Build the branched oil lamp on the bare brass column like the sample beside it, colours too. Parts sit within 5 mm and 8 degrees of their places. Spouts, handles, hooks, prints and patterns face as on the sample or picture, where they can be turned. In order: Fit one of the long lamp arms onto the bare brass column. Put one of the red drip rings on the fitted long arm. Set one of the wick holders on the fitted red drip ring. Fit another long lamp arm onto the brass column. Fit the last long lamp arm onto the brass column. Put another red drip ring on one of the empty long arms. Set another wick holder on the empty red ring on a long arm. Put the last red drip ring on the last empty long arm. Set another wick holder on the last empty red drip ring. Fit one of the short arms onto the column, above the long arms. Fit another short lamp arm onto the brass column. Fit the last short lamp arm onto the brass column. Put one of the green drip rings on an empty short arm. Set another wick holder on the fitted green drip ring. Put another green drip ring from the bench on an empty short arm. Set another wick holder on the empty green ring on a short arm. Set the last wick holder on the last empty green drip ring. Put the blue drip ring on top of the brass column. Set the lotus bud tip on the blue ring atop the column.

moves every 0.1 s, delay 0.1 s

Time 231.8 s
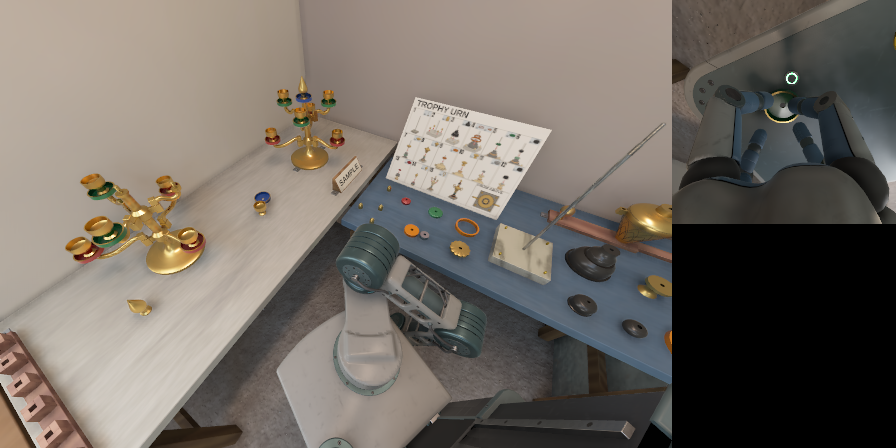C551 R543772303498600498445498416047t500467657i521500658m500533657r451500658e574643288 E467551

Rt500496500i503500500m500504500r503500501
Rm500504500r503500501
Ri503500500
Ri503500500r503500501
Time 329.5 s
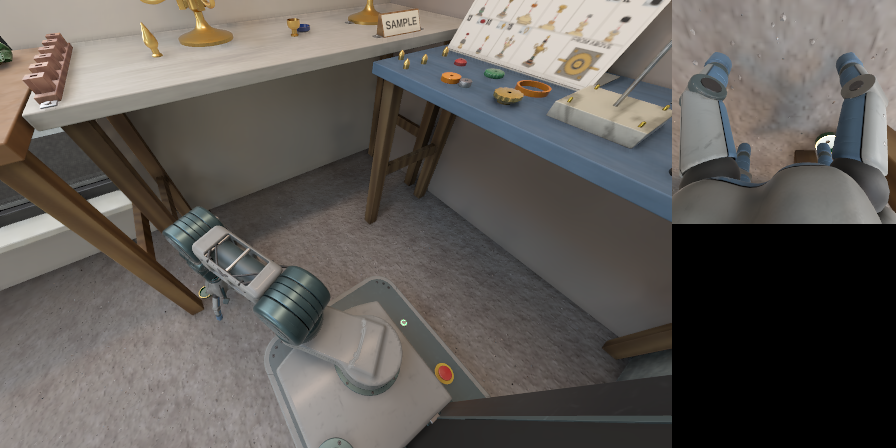C551 R396734347500600500402500521161t500407657i593500658m500593658r406500658e427606327 E467551

R483508504
R484510503
R489510502
R496509502
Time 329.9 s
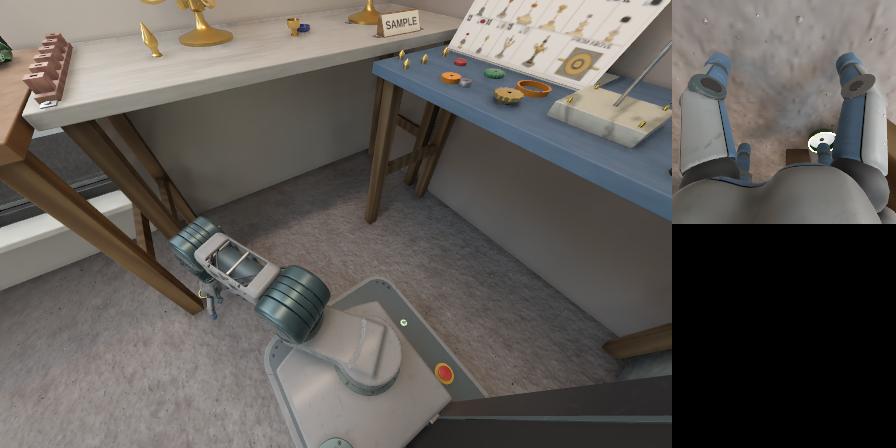C551 R389738348500600500402500521161t500407657i593500658m500593658r406500658e426614326 E467551

R499508501
R499507500
R500504499
R500502500
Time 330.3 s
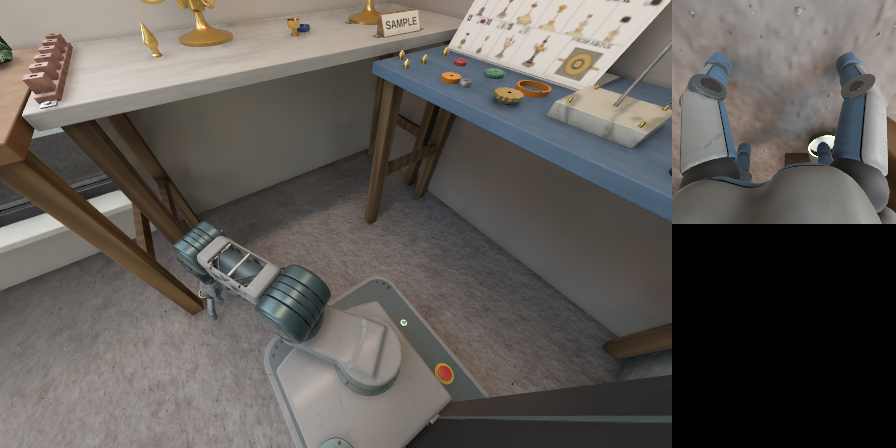C551 R388741349500600500402500521161t500407657i593500658m500593658r406500658e426618326 E467551

hold
hold
hold
R506500498
R513500497
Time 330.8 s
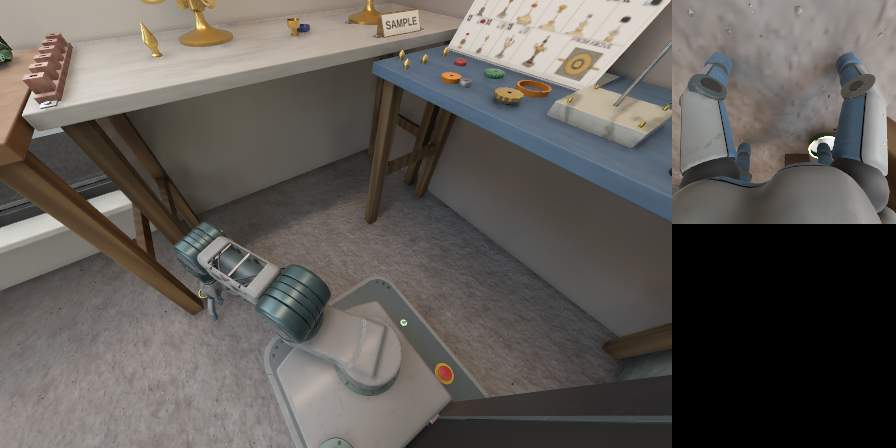C551 R388742349500600500402500521161t500407657i593500658m500593658r406500658e426619326 E467551

R517499497
R519500496
R519500496
R519500496
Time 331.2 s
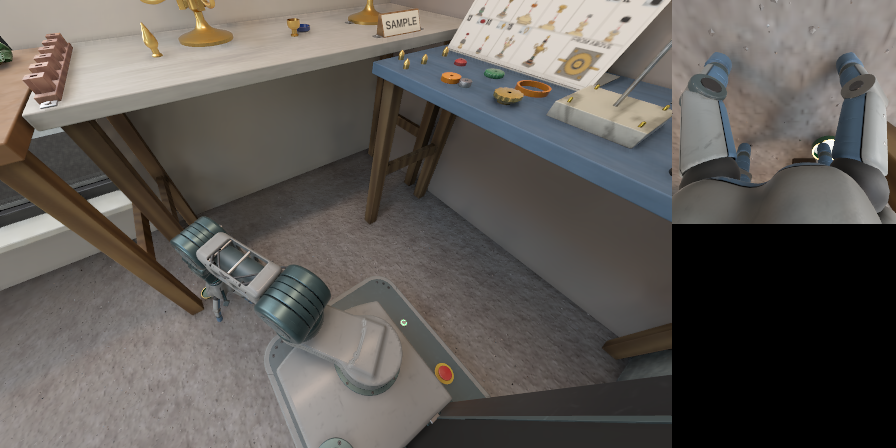C551 R395742347500600500402500521161t500407657i593500658m500594658r406500658e426614327 E467551

R520500496m500499500
R520500496
R520500496
R519500497
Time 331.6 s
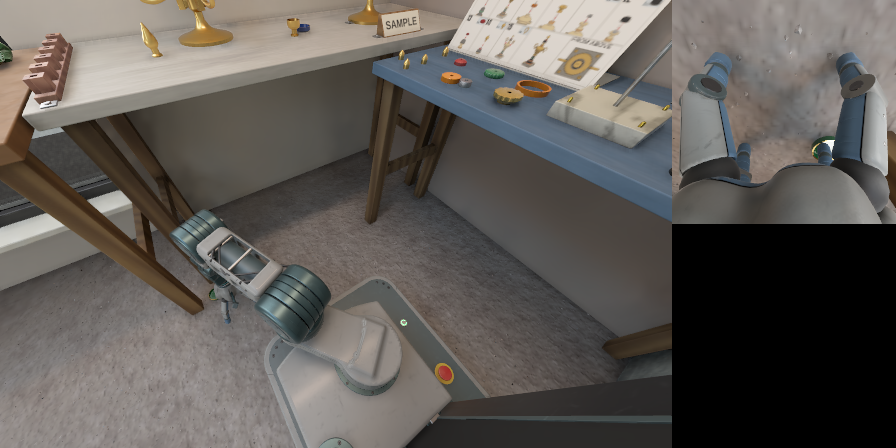C551 R403742345500600500402499521161t500407657i593500658m500594657r406500658e428610329 E467551

R519500496
R519500496
R519500496
R520500496
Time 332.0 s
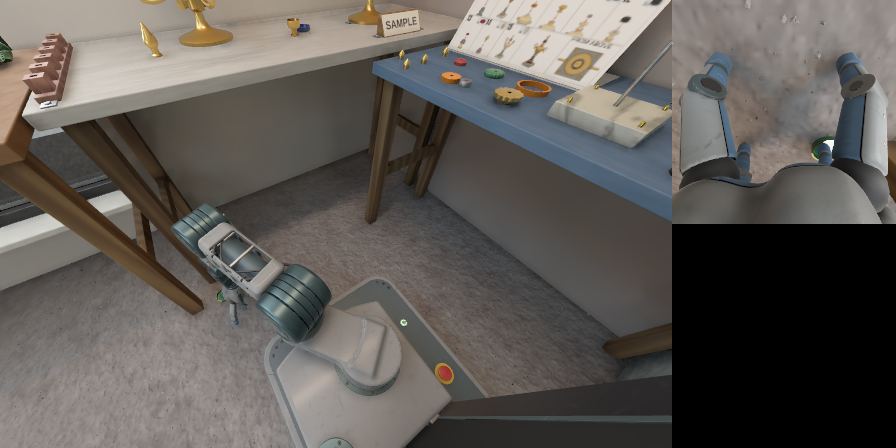C551 R411742344499600500402499521161t500407657i593500658m500594657r406500658e429607331 E467551

R520500496
R519500497
R517500497
R515500497
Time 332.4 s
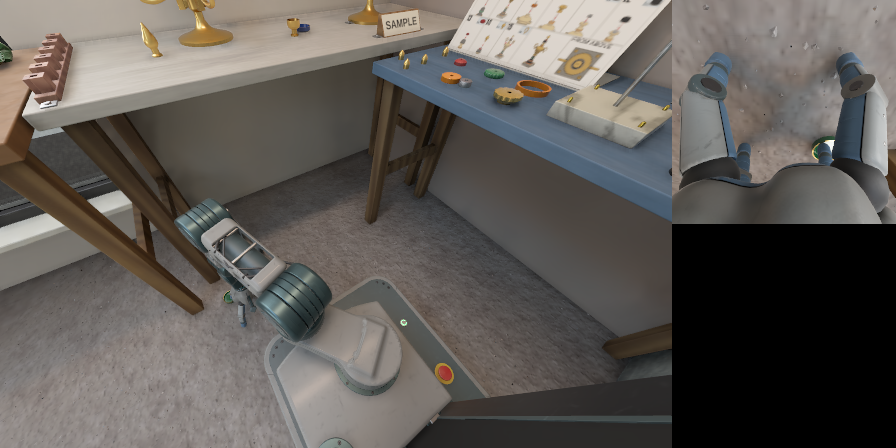C551 R420742342500600500402500521161t500407657i593500658m500594657r406500658e431606333 E467551

R509500498
R503500499
hold
hold
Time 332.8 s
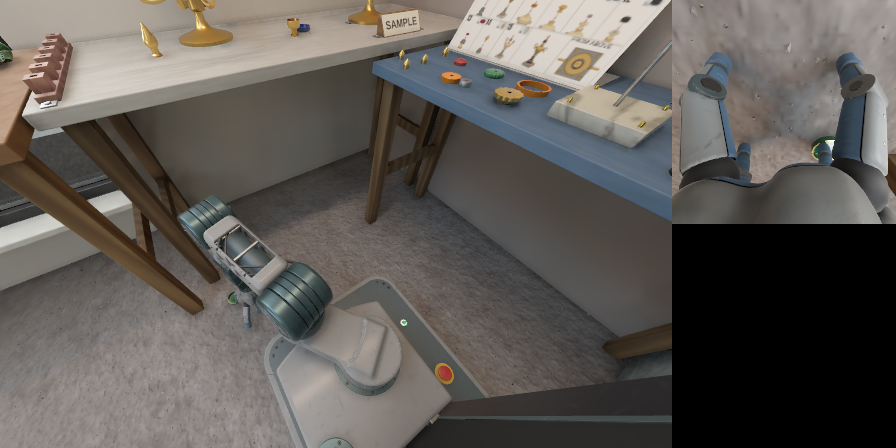C551 R424742341500600500402500521161t500407657i593500658m500594657r406500658e432605334 E467551

R493494501t500512500i488500500m500488500r512500500
R487488502
R484483503t500511499i489500499m500489499r510500499
R485482503t500511500i490500500m500489500r509500499
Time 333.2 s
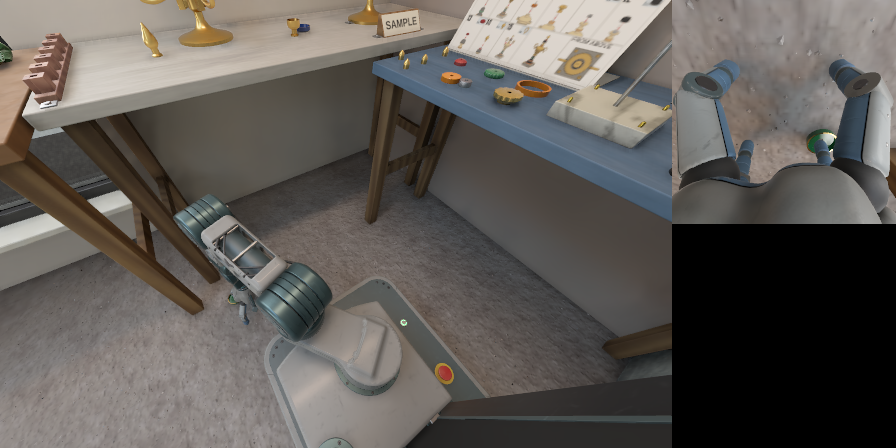C551 R420738342500600500402500521146t500418658i582500658m500583658r417500658e432603333 E467551

R489486503t500512500i489500500m500488500r510500499
R494492502t500512500i488500500m500488500r511500500
Rt500512500i489500500m500489500r512500500
R499499500t500512500i489500500m500489500r512500500
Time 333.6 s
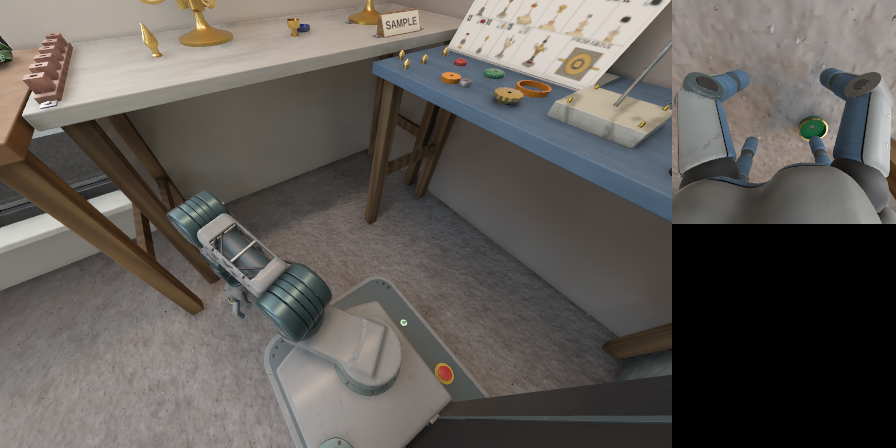C551 R416733343500600500402500521118t500433657i570500658m500570658r429500658e432598331 E467551

Rt500512500i489500500m500488500r512500500
Rt500512500i489500500m500488500r512500500
Rt500512500i488500500m500488500r512500500
Rt500505500i488500500m500488500r512500500
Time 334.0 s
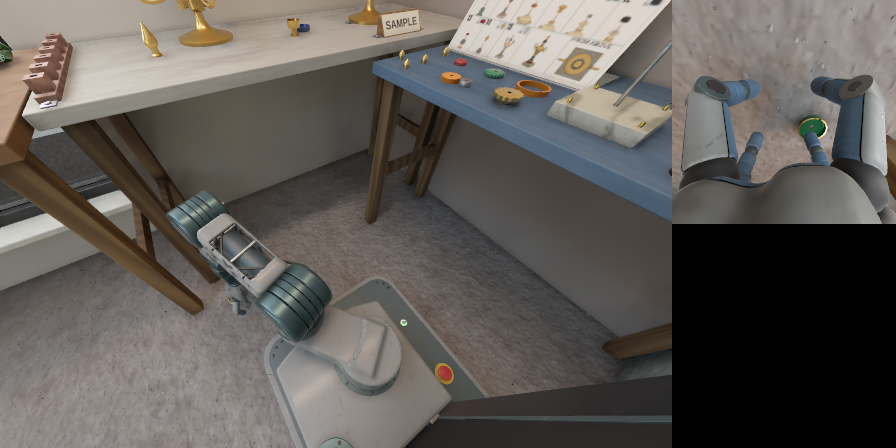C551 R416733343500600500402500521089t500448658i557500658m500556658r443500658e432598331 E467551

Rt500505500i490500500m500495500r510500500
R498500502500499500500i495500500m500495500r505500500
R494501504500497500500t500502499i498500499m500497499
R490501507500496500500t500506499i491500498m500490498r508500498
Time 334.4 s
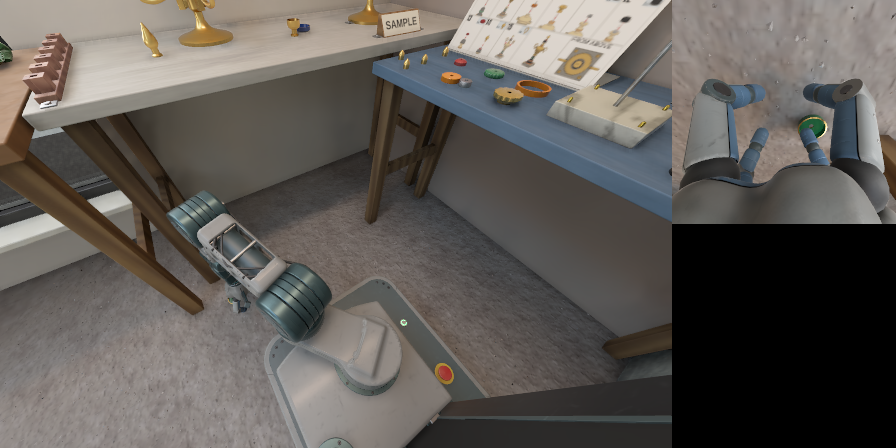C551 R415733343500600500402500520074t500455658i546500658m500548658r453500658e432598331 E467551

R486502508500495500500t500502499i496500499m500497499r504500499
R483502509500493500500t500505499i491500498m500492498r509500498e498507504
R481502509500492500500t500497501i503500501m500502501r498500501e498508504
R481501508500492500500t500497501e500510506
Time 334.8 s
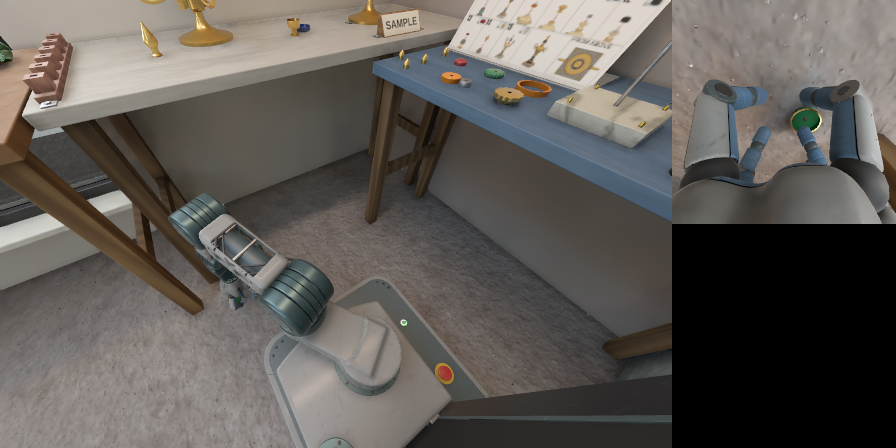C551 R409734347500600500401500511062t500459656i539500656m500540656r460500656e431601332 E467551

R481501505500491500500e502510505
R483501504500491500500e506510504
R485501500500491500500e506510501
R487500498500492501500m500501500e506508500
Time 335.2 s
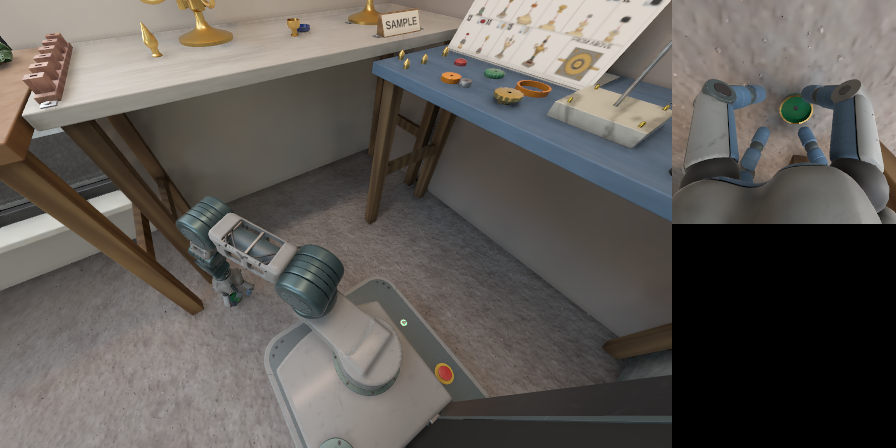C551 R401734349501600500400501498069t500456657i544500657m500544657r456500658e432605334 E467551

R489499497500493501500e506506499
R493499496500494500500e507508499
R495499496500495500500e507506499
R496499497e503504499
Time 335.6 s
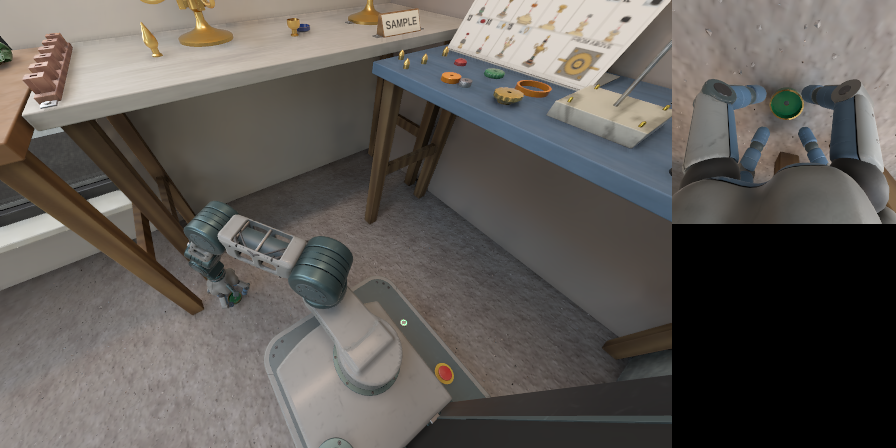C551 R398734347500600500401500488070t500456657i544500657m500544657r456500658e434609333 E467551

Re501500499
R500500499500499500500
hold
hold
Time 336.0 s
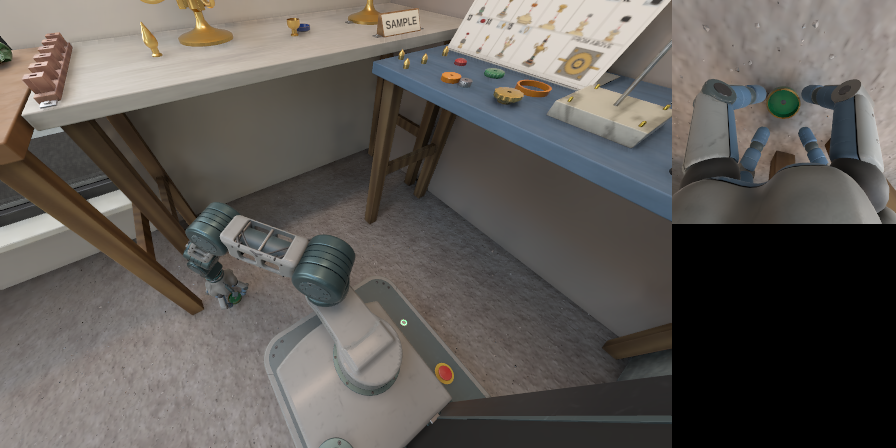C551 R397734347500600500401500486070t500456657i544500657m500544657r456500658e435609333 E467551

R500507501
R500514501499501500500
R500516501
R500513500
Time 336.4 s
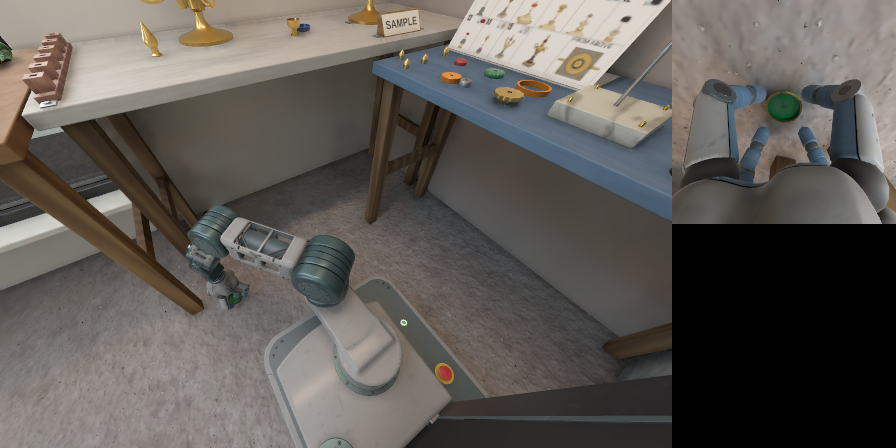C551 R397738347500600500401500487070t500456657i544500657m500544657r456500658e435612333 E467551

R500512500
R500510500
R500506500
hold
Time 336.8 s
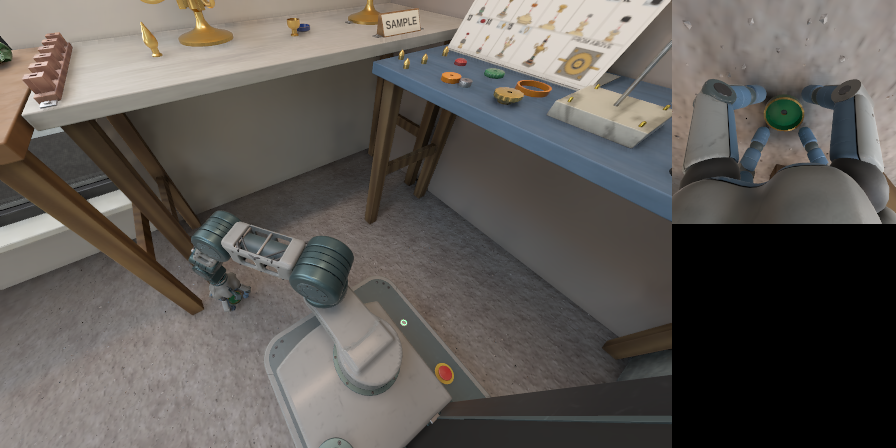C551 R397743347500600499401500487070t500456657i544500657m500544657r456500658e434617333 E467551

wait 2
Rt500505500i495500500m500495500r505500500
hold
Rt500505500i495500500m500495500
Ri496500499m500496499r504500499
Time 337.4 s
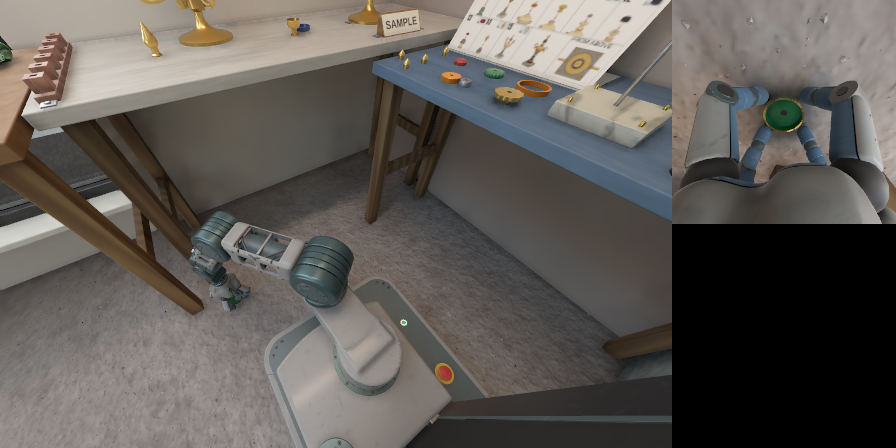C551 R397743347500600500401500487062t500460657i540500657m500540657r460500658e434617333 E467551

R499500500t500506498i490500497m500490497r511500497
Rt500500501i500500501m500499500r501500500
Rt500499501i502500501m500502501r498500501
Rt500498501i503500501r497500501
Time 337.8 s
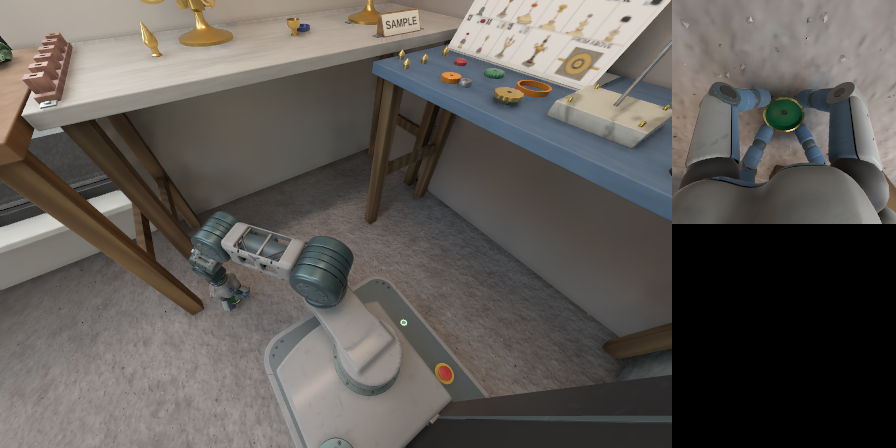C551 R397743347500600499401500487055t500462657i537500657m500537657r463500657e434618333 E467551

Ri501500500
R500501500r499500500
R500503500
hold
R500502500500499501500
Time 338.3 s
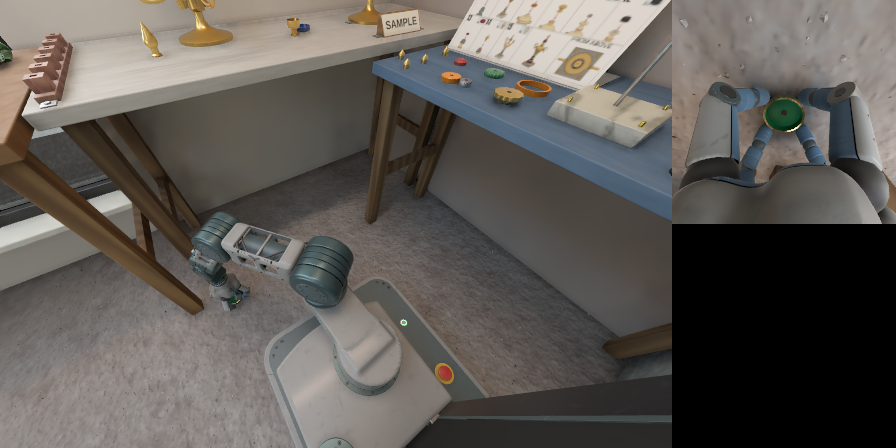C551 R396743347500600500401500487058t500461658i539500658m500538657r461500657e434618333 E467551

hold
hold
R500501500500500500500t500505500i495500500m500495500r505500500
hold
Rt500506500i495500500m500495500r505500500
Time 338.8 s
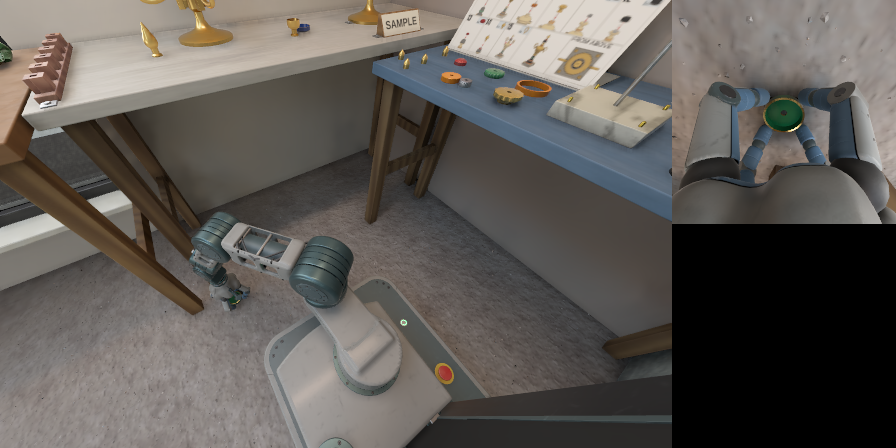C551 R397743347500600500401500486057t500462658i538500658m500537657r462500657e434618333 E467551

Rt500502500i498500500m500499500r501500500
Rt500506498i491500497m500492497r508500497
Rt500511496i484500494m500485494r516500494
R500500500t500513494i480500492m500480492r520500492
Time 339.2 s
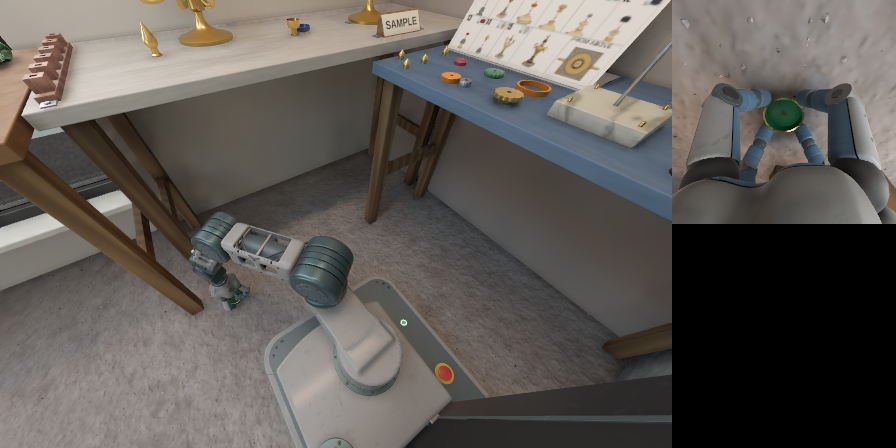C551 R397743347500600500401500486052t500464658i535500658m500535657r465500657e434618333 E467551

R500496500t500512495r519500493
R500492500
R500490500
R500489500
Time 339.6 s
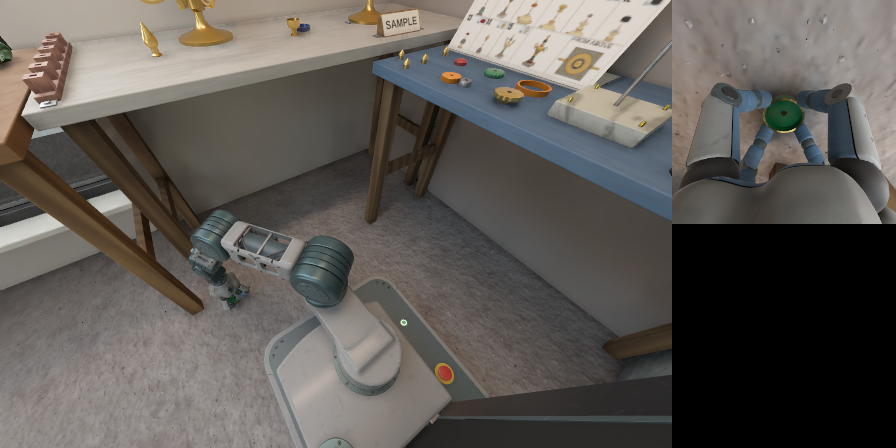C551 R397741347500600500401500486050t500465657i534500657m500534657r465500657e434616333 E467551

R500491500
R499494500
R500497500
hold
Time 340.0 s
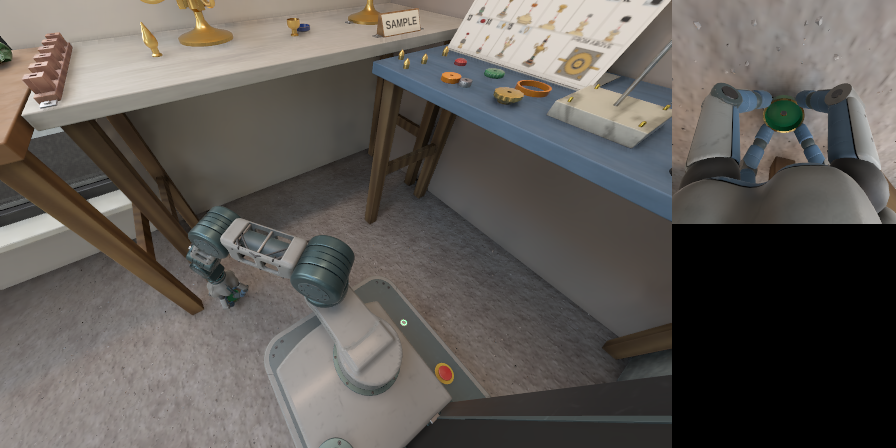C551 R397738347500600500401500486050t500465657i534500657m500534657r465500657e435613333 E467551

hold
hold
R505496500
R511491500500501500500
R515488500
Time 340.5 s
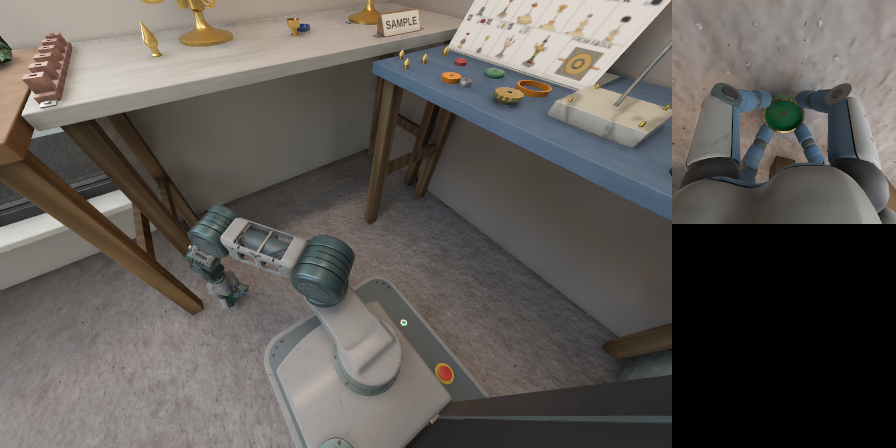C551 R398737347500600500401500486050t500465657i534500657m500534657r465500657e435612333 E467551

R516487500500502500500
R516487500500502500500
R516487501500502500500
R516487500
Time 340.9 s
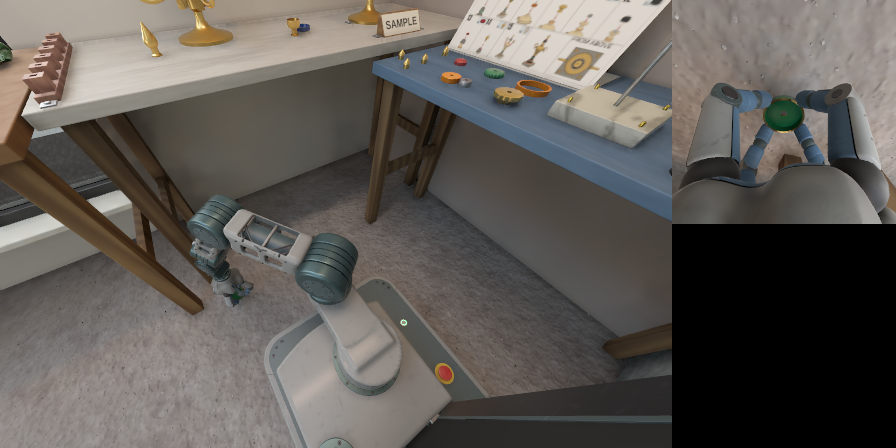C551 R404732347499600500401499489050t500465657i534500657m500534657r465500657e438604335 E467551

R516487500500502499500
R516487500500502499500
R517487500500502500500
R517487500500502500500
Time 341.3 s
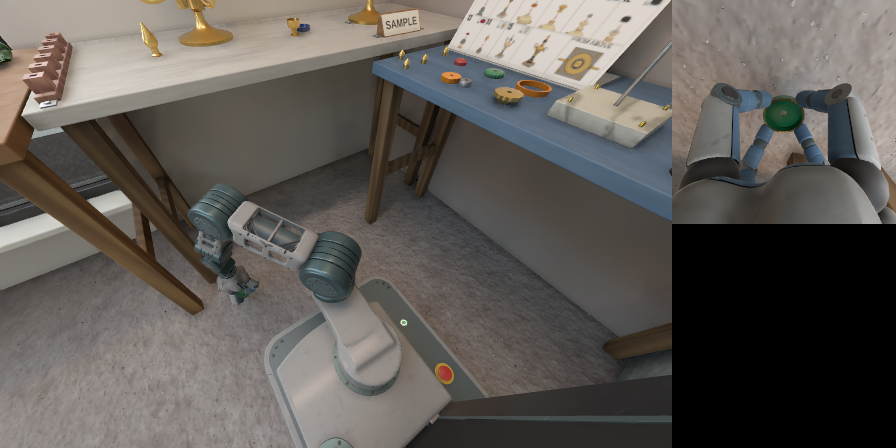C551 R411726347500600500400500491050t500465657i534500657m500534657r465500657e442597335 E467551

R516487499500502500500
R515487500
R514488500499501499500
R510491500
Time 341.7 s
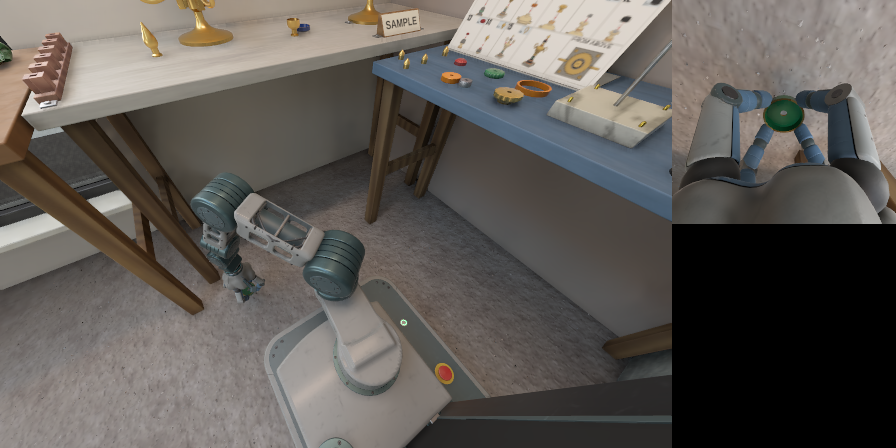C551 R418721347499600501400499494050t500465657i534500657m500534657r465500657e446590336 E467551

R507495500500501500500
R503498500
hold
hold
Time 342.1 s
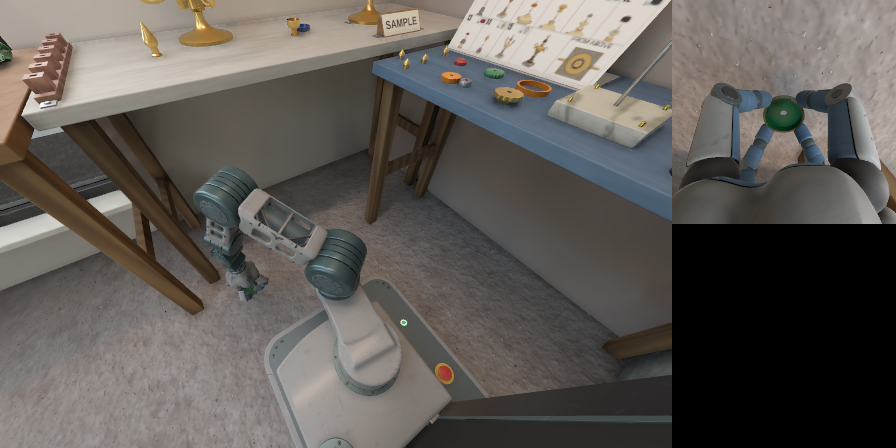C551 R421718347500600500400500495050t500465657i534500657m500534657r465500657e449587336 E467551

hold
R500493500t500511497i481501493r519501493
R501485500i481501493r519501493
R502480500i481501493r519501493
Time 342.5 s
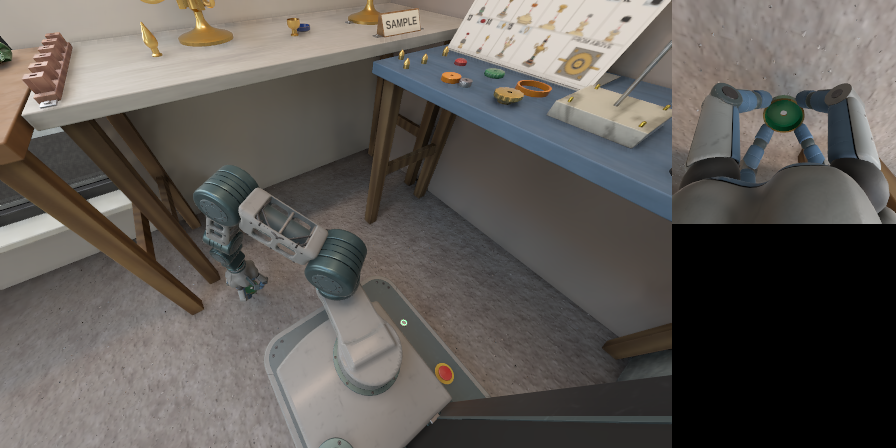C551 R421716347499600500400499495050t500465657i534500657m500534657r465500657e449586336 E467551

R502479500i481501493r519501493
R501477500i481501493r519501493
R501477500i481501493r519501493
R501477500i481501493r519501493
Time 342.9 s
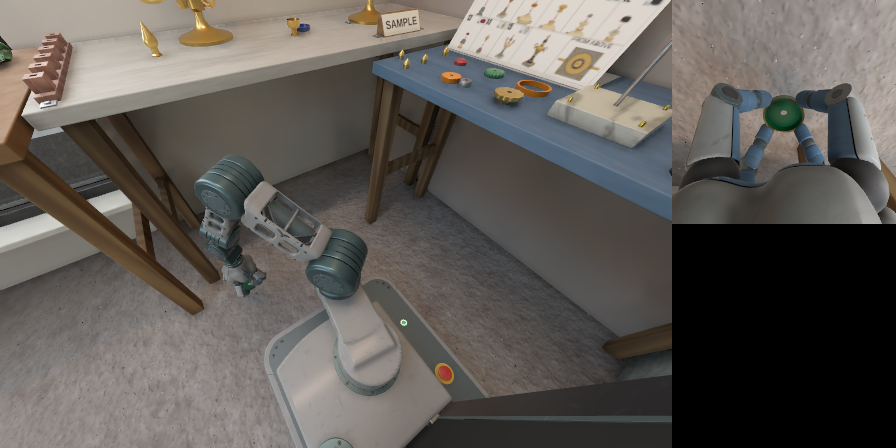C551 R422707347499600500400499495050t500465657i534500657m500534657r465500657e453579335 E467551

R502478500i481501493r519501493
R501478501i481501493r519501493
R501478500i481501493r519501493
R501477500i481501493r519501493
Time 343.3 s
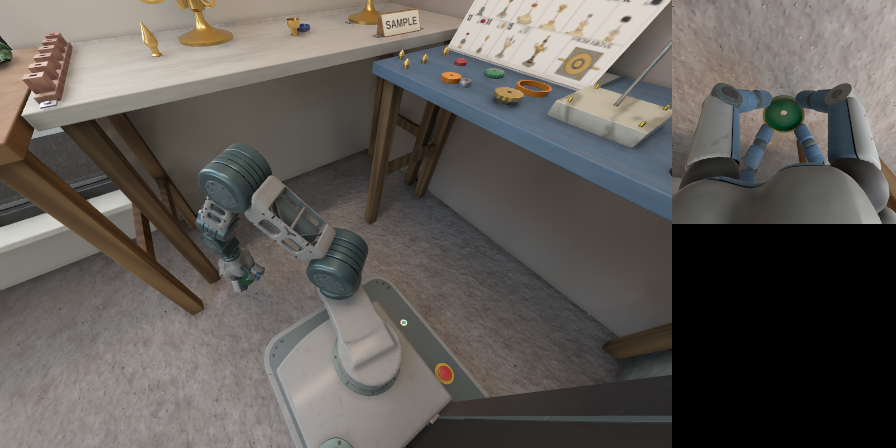C551 R422697347499600500400499495050t500465657i534500657m500534657r465500657e459572333 E467551

R501477500i481501493r519501493
R502478501i481502493r519502493
R502478500i481502493r519502493
R501477500i481502493r519502493
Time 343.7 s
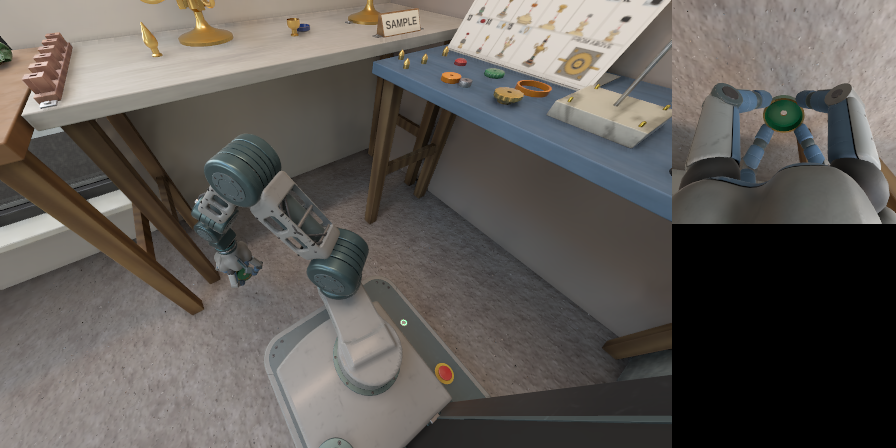C551 R423687347499600500400499495050t500465657i534500657m500534657r465500657e464566331 E467551

R501477500i481502493r519502493
R501478501i481502493r519502493
R501478501i481502493r519502493
R501477500i481502493r519502493
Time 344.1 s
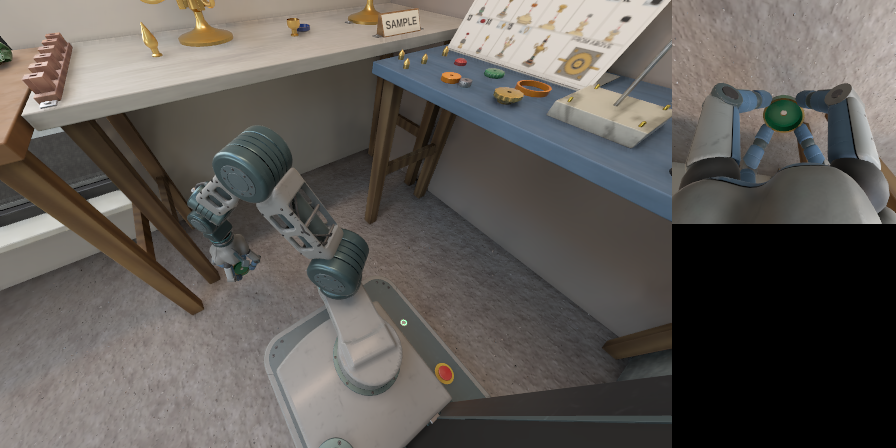C551 R423678347499600500400499495050t500465657i534500657m500534657r465500657e470562329 E467551

R501477500i481502493r519502493
R501478500i481502493r519502493
R501478500i481502493r519502493
R501478500i481502493r519502493
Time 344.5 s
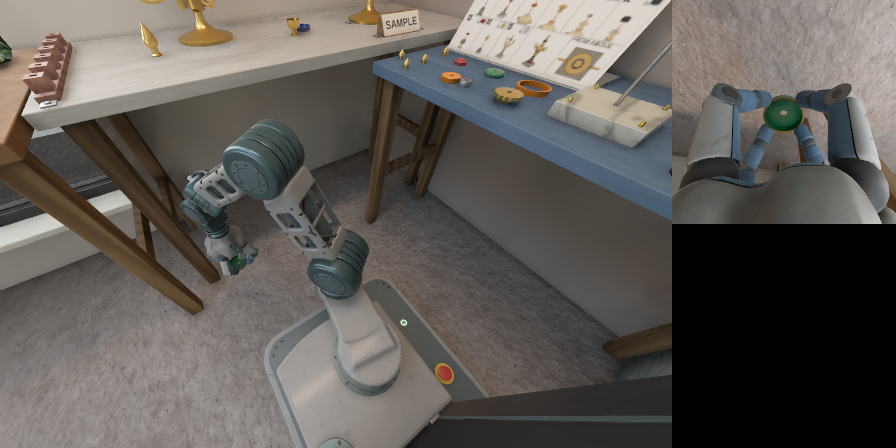C551 R424668347499600500400500495050t500465657i534500657m500534657r465500657e476558327 E467551

R501477500i481502493r519502493
R502477500i481502493r519502493
R502478500i481502493r519502493e512497499
R501478501i481502493r519502493
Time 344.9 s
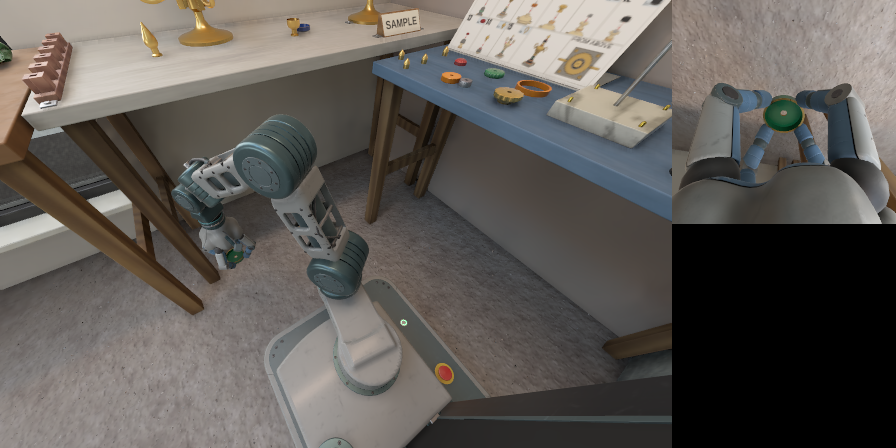C551 R425658347499600500400499495050t500465657i534500657m500534657r465500657e481555325 E467551

R501478501i481502493r519502493
R501478500t500510497i481502493r519502493
R502478500i481502493r519502493
R501477500i481502493r519502493
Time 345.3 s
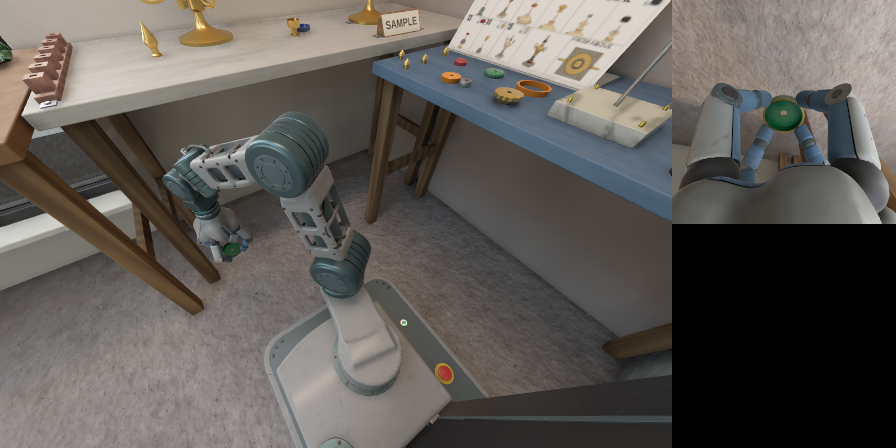C551 R425649347499600500400499495050t500465657i534500657m500534657r465500657e486554324 E467551

R501477500i481502493r519502493
R501478500i481502493r519502493
R501478500i481502493r519502493
R502478500i481502493r519502493
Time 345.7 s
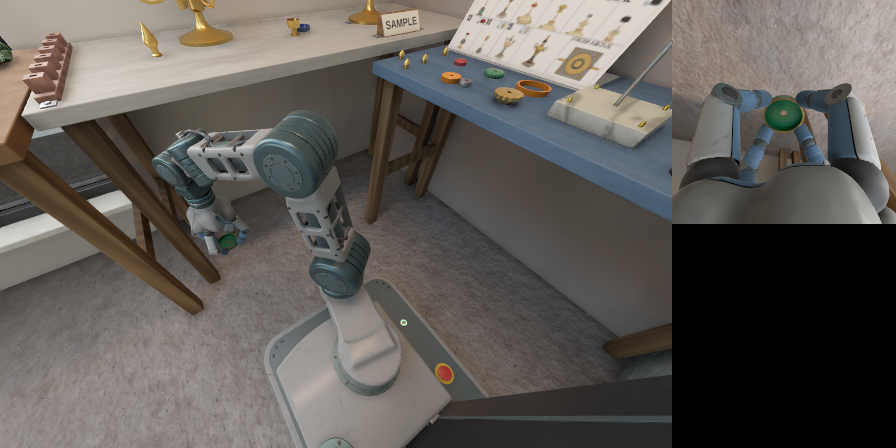C551 R426639347499600500400499495050t500465657i534500657m500534657r465500657e490553322 E467551

R502477500i481502492r519502493
R501477501i481502492r519502493
R501478501i481502493r519502493
R501479500i481502493r519502493
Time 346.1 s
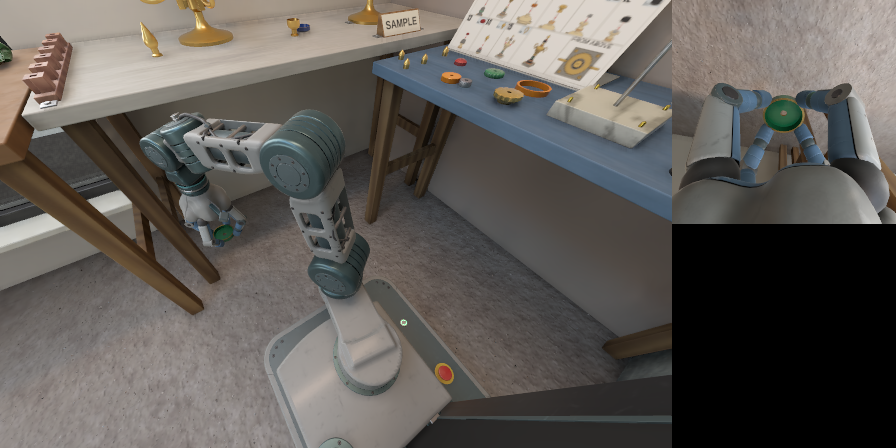C551 R426629348499600500400499495050t500465657i534500657m500534657r465500657e492552321 E467551

R501481500i481502493r519502493
R501486500i481502493r519502493
R501492500i481502493r519502493
R500497500i481502493r519502493
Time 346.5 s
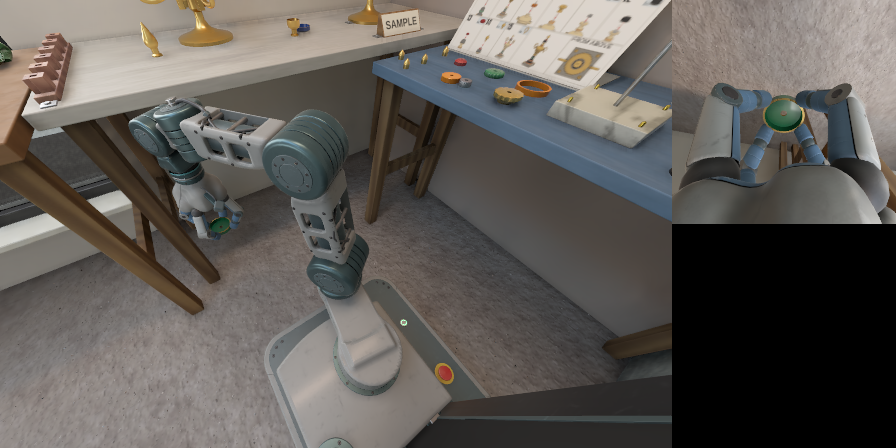C551 R427622348500600500400500495050t500465657i534500657m500534657r465500657e493551320 E467551

Ri481502493r519502493
Ri481502493r519502493
Ri481502493r519502493
Ri481502493r519502493
Ri481502493r519502493
Ri481502493r519502493
R500498500i481502493r519502493
R500495500i481502493r519502493e500495501
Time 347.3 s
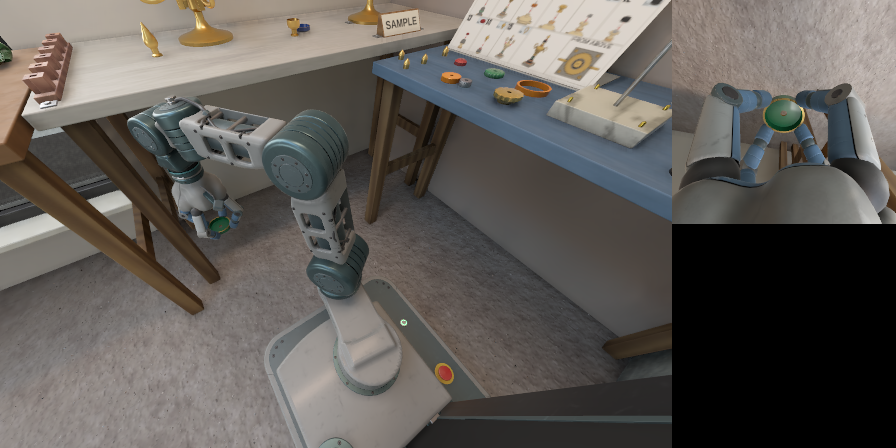C551 R427622348500600500400500495050t500465657i534500657m500534657r465500657e493551320 E467551

R500492500i481502493r519502493e500491501
R500489500i481502493m499481493r519502493e500488501
R500486500i481502493m499481493r519502493e500485500
R500482500i481502493m499481493r519502493e500482500
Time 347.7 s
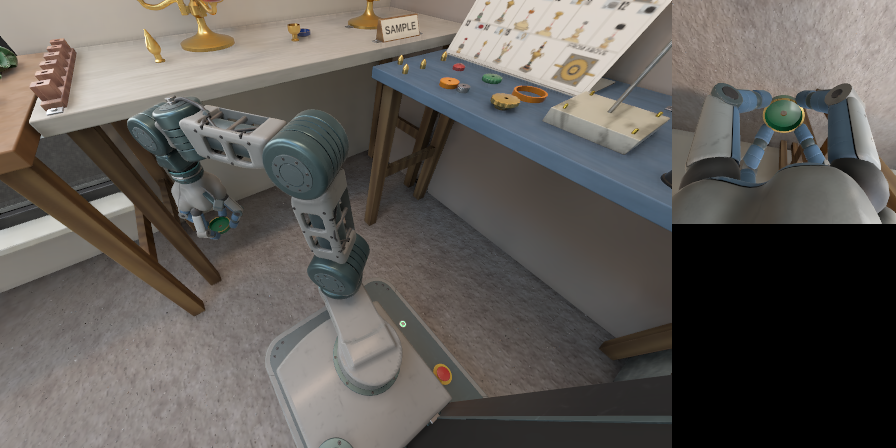C551 R427622348500600500400500495050t500465657i534500657m500534657r465500657e493552320 E467551

R500479500i481502493r519502493e500480500
R500476500i481502493r519502493e500479500
R500474500i481502493r519502493e500479500
R500476500i481502493m499481493r519502493e500479500
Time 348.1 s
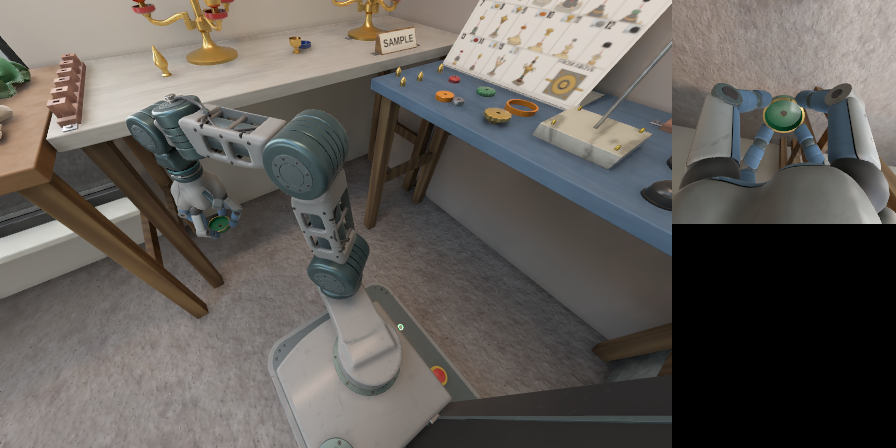C551 R427621348500600500400500495050t500465657i534500657m500534657r465500657e493553320 E467551

R500477500i481502493m499481493r519502493e500479500
R500479500i481502493m499481493r519502493e500479500
R500480500i481502493m499481493r519502493e500479500
R500480500i481502493m499481493r519502493e500479500
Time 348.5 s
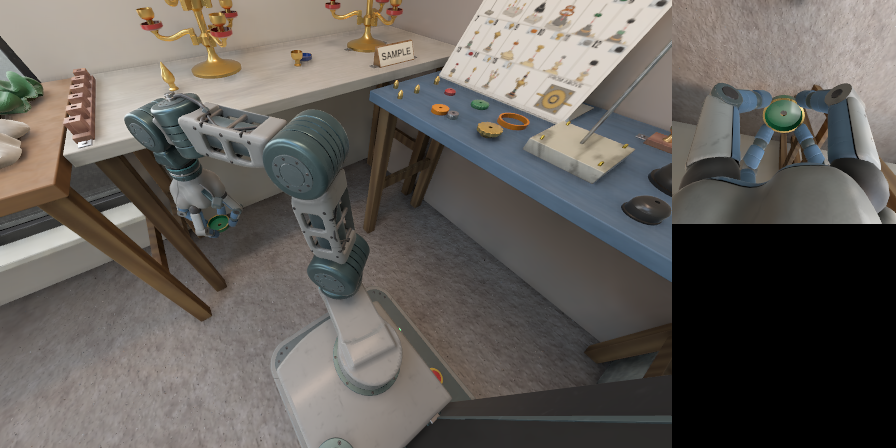C551 R427620348500600500400500495050t500465657i534500657m500534657r465500657e494553320 E467551

R500479500i481502493m499481493r519502493e500479500
R500478500i481502493m499481493r519502493e500479500
R500479500i481502493m499481493r519502493e500479500
R500478500i481502493m499481493r519502493e500479500
